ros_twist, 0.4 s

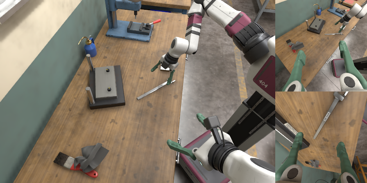R 292 -431 141, 30 -11 -95, -24 95 -19, 100. L 526 -42 414, -7 -81 -59, -97 -9 23, 100. Camera 762 72 900, -32 -51 -80, -84 54 0

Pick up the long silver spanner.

right_twist: {linear: {x: -0.056, y: -0.029, z: -0.007}, angular: {x: -0.14, y: 0.21, z: -0.25}}
right_gripper: {position: 0.100}
left_twist: {linear: {x: 0.000, y: 0.000, z: 0.000}, angular: {x: 0.00, y: 0.00, z: 0.00}}
left_gripper: {position: 0.100}
